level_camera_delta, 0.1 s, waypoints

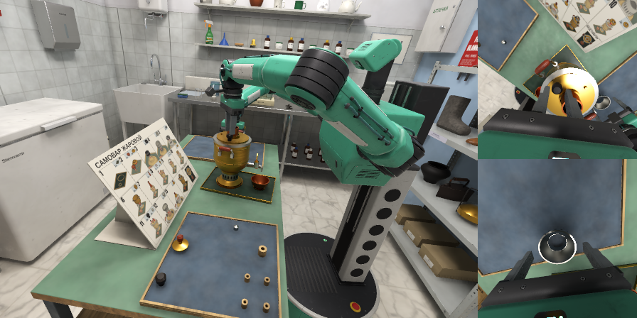R -4 452 1089, 0 100 0, 98 0 -21, 102. L -12 276 805, 0 100 0, -43 0 90, 31. Base. Camera 541, 3 44 90, 100 -8 0

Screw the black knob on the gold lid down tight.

R500500500500501499500 L500519500500498500500 B500499500
